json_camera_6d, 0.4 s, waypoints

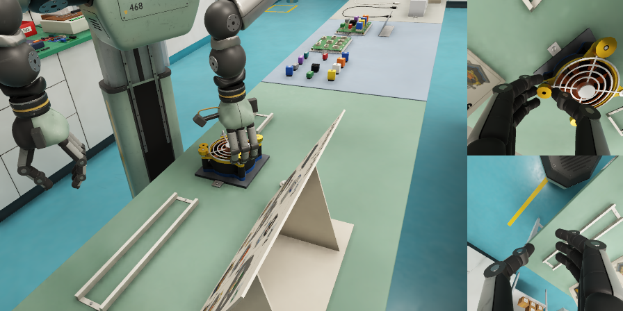R -337 44 735, 8 83 55, 93 -26 27, 35, tips 0 -27 145, 23 25 147, 0 25 147, -23 24 147. L 16 -5 904, 12 84 53, -31 -47 82, 20, tips 0 18 144, 23 -12 145, 0 -19 147, -23 -14 145. Base. Camera 573, -8 -84 -54
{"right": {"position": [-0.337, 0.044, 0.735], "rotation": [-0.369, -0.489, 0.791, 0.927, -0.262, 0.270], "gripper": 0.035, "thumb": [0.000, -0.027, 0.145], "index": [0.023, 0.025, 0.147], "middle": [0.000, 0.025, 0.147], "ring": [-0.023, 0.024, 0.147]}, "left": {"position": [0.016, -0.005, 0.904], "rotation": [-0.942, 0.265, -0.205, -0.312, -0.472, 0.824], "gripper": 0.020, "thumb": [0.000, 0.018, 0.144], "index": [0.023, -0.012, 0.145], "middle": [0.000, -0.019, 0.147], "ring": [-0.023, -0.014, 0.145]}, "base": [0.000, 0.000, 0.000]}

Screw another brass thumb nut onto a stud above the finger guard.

{"right": {"position": [-0.337, 0.044, 0.735], "rotation": [-0.369, -0.489, 0.791, 0.926, -0.262, 0.270], "gripper": 0.034, "thumb": [0.000, -0.027, 0.145], "index": [0.023, 0.025, 0.147], "middle": [0.000, 0.025, 0.146], "ring": [-0.023, 0.024, 0.146]}, "left": {"position": [0.016, -0.003, 0.905], "rotation": [-0.978, 0.190, -0.089, -0.175, -0.506, 0.845], "gripper": 0.004, "thumb": [0.000, 0.004, 0.139], "index": [0.023, -0.007, 0.143], "middle": [0.000, -0.007, 0.143], "ring": [-0.023, -0.009, 0.144]}, "base": [0.000, 0.000, 0.000]}
